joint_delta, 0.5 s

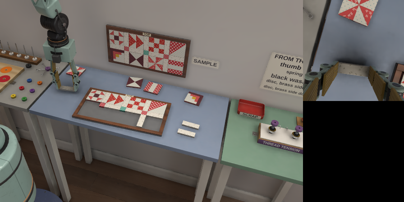R joints 12 24 141 0 15 -22, 491 -98 37, 0 0 -100, 18 -98 0, 75. Torso joints 56. Base. Camera -482 -810 972, 72 20 -67, 30 -95 3

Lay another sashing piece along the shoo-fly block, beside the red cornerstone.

R591459494506545435495 B500500500
